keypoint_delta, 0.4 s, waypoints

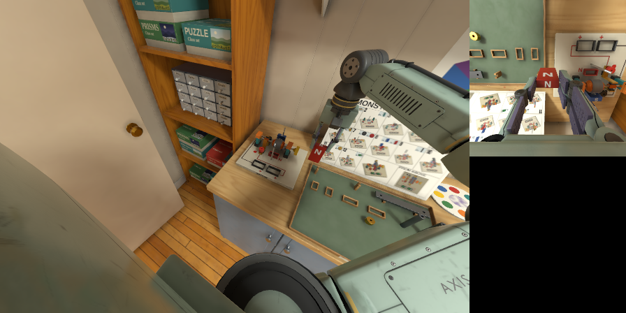R 306 367 413, 0 100 -1, -85 0 52, 39. Base. Camera 561, 0 72 69, 100 0 0

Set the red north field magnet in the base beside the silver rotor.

R388508598491500508510500497 B500500500
